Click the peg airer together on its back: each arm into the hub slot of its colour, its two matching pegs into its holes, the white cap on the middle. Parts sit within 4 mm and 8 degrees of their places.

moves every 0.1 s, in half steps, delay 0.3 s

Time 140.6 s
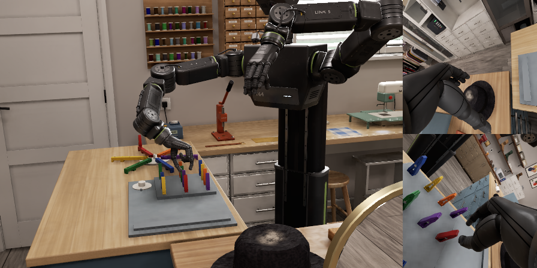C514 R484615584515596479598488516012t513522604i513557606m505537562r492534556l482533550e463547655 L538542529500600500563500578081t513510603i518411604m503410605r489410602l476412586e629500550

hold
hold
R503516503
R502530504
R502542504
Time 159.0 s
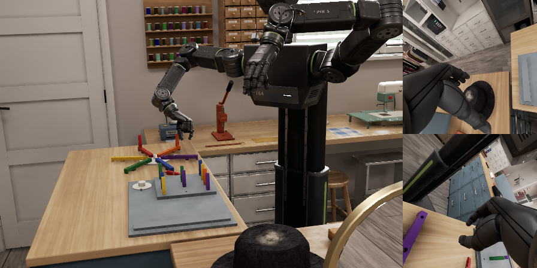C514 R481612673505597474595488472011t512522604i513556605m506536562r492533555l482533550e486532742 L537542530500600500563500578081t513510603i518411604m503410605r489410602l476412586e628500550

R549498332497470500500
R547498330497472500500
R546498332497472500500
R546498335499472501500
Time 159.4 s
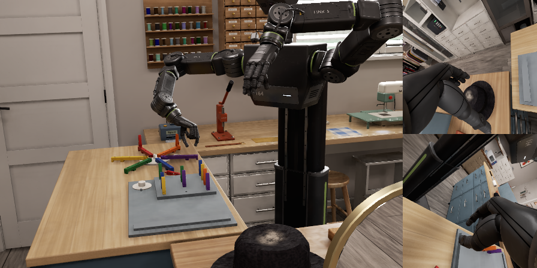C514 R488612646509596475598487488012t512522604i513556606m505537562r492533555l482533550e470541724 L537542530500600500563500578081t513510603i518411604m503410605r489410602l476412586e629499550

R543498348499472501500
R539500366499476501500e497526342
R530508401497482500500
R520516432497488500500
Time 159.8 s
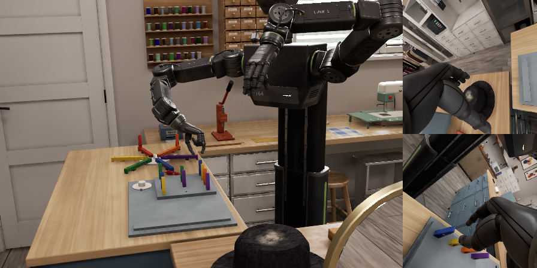C514 R495612620513596476599487504012t512522604i513556606m505537562r492533555l482533550e460550697 L537542529500600500563500578081t513510603i518411604m503410605r489410602l476412586e629499550

R512520465
R505520486
R503514497
hold
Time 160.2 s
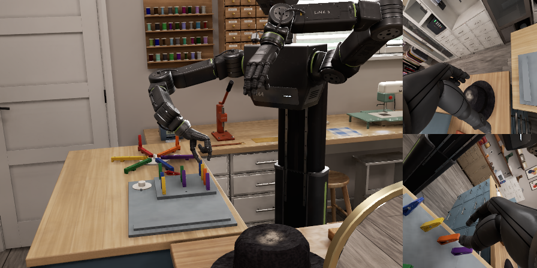C514 R500613601516596478598487516012t512522604i513556606m505537562r492533555l482533550e460554676 L538542529500600500563500578081t513510603i518411604m503410605r489410602l476412586e629500550

hold
hold
hold
hold
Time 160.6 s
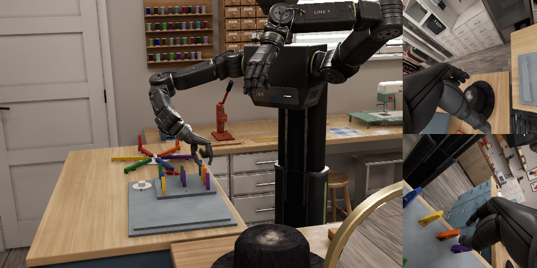C514 R500616599516596477598487517012t512522604i513556606m505537562r492533555l482533550e460556673 L537542529500600500563500578081t513510603i518411604m503410605r489410602l476412586e629500550

hold
R499498504
hold
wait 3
R503516503501500501500
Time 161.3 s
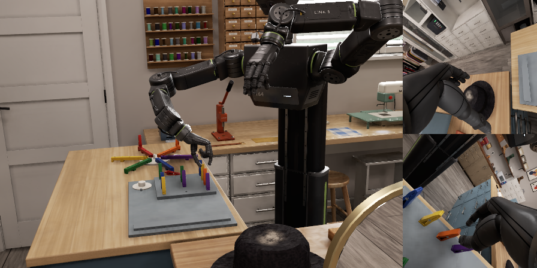C514 R500616600516596477598487517012t512522604i513556606m505537562r492533555l482533550e460556673 L537542529500600500563500578081t513510603i518411604m503410605r489410602l476412586e629500550

R502532504
R502542504
R500540503
R501534501
R501526501
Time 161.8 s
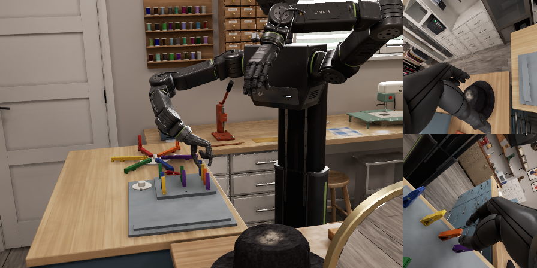C514 R500619600516596478598488517012t512522604i513556606m505537562r492533555l482533550e461558673 L537542529500600500563500578081t513510603i518411604m503410605r489410602l476412586e629500550

R501518501
R501508501
hold
hold
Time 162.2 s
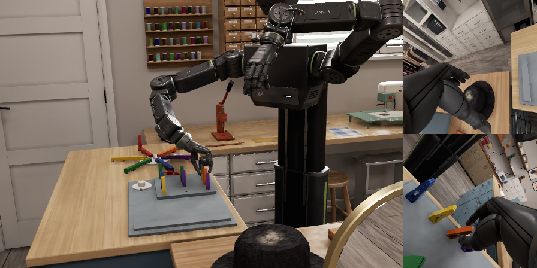C514 R500624600516596478598488517012t512522604i513556606m505537562r492533555l482533550e462560672 L537542529500600500563500578081t513510603i518411604m503410605r489410602l476412586e629500550

R501500501t501503500i500497500
Rt500505500i500495500
R500502503i500494500
R500502503t500504500i500494500
Rt500504500i500494500
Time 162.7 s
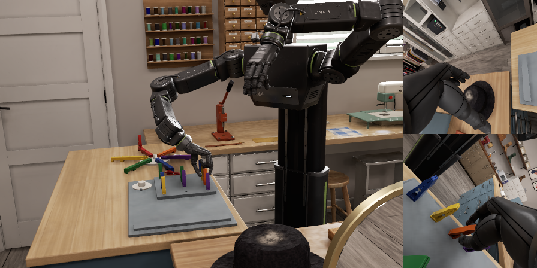C514 R500625600516596478598488517010t513524604i513555606m505537562r492533555l482533550e462561672 L537542529500600500563500578081t513510603i518411604m503410605r489410602l476412586e629500550

R501498501t500504500i501494500
Rt501502499i501496498
R501494501t501506498i502492497m500500499r500500499l500500499
R501488501t501511496i502488495m500500497r500500497l500500498
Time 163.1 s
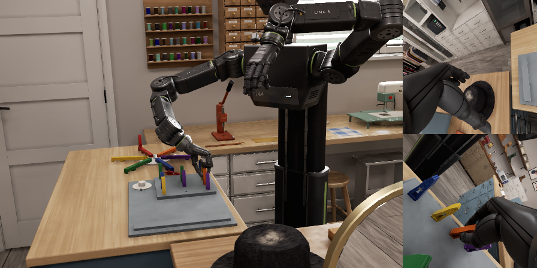C514 R500625600516596478598488517003t512528605i513550606m505537562r492533555l482533550e462561672 L537542529500600500563500578081t513510603i518411604m503410605r489410602l476412586e629500550

R501476501t501513496
R501452501t501513496m500500497l501500498e492472500
R502426504m500500497r500500498l501501498
R498404511r500500498
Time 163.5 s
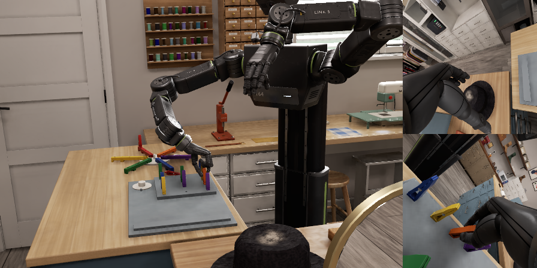C514 R500625600516596478598488517002t513528604i514548605m505537561r492533554l482533549e462560672 L537542529500600500563500578081t513510603i518411604m503410605r489410602l476412586e629500550

R493394526500504500500m501500497r500500498l500500498
R482400553501510499500
R471418584501516499500m500500498r500500498l500500498
R458446618501520499500m500500498r500500498e500462637
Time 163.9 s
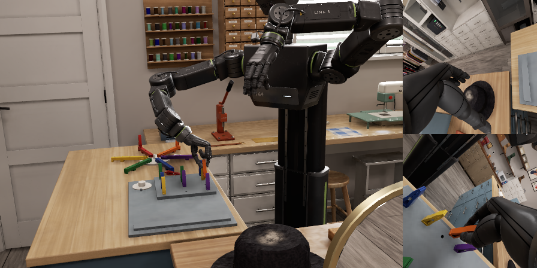C514 R500615600515596478598488517002t512528604i514548605m505537558r492533552l483533546e460555673 L537542529500600500563500578081t513510603i518411604m503410605r489410602l476412586e629500550

R450472643500524500500e515460664
R443488659500528500500t502512496m500500498r500501498l500501499
R442498666500530500500
R444500667501530499500
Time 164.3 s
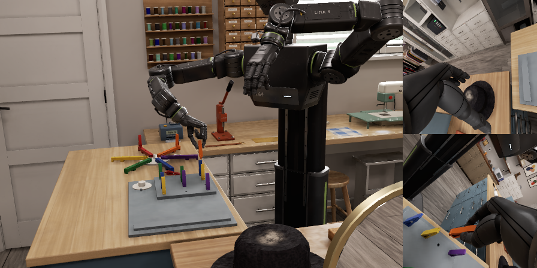C514 R495601613514596477599488508002t512528604i514548605m505537555r492533549l482533544e459547695 L537542529500600500563500578081t513510603i518411604m503410605r489410602l476412586e629500550

R441500667503530500500
R441500667503530500500r499501499l500501499
R441500667503530500500
R441500667503530500500
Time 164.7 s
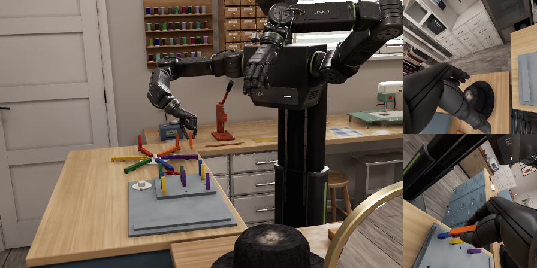C514 R487600636510596474599488494002t513528604i514548605m505537553r492534548l482534543e466542717 L537542530500600500563500578081t513510603i518411604m503410605r489410602l476412586e629500550

R443502669503528500500
R443504669501528501500
R443508669501530501500e573448547
R441522667501530501500e554454530
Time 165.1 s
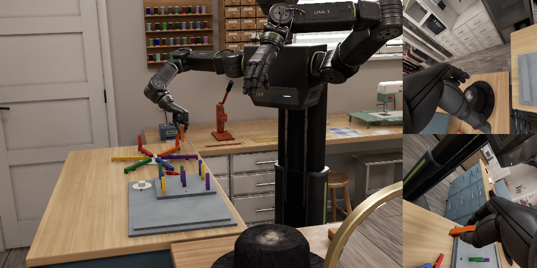C514 R477600662506596473597488477002t513528604i514548605m505537553r491535547l482535543e481535738 L537542530500600500563500578081t513510603i518411604m503410605r489410602l476412586e629500550

R442540663501530501500
R449560647501526501500
R456576627501522501500
R470580594504516501500
